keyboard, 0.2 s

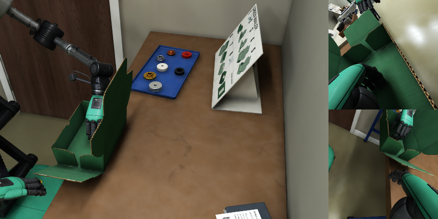R -415 824 580, -6 100 -7, 60 9 79, 96, tips 15 -31 111, 21 124 113, 4 125 113, -12 126 110, -29 117 92. L -244 859 920, 0 100 0, 13 0 99, 57, tips 16 -10 124, 21 -82 125, 4 -80 125, -13 -83 121, -27 -85 109. Base. Camera 1656, 0 64 77, 100 0 0

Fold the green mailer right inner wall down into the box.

R> d14 f3 w2 i8 e2 l7 thumb 0 4 2 index 0 -8 5 middle 0 -8 5 ring 0 -8 5 little 0 -6 5 L> x2
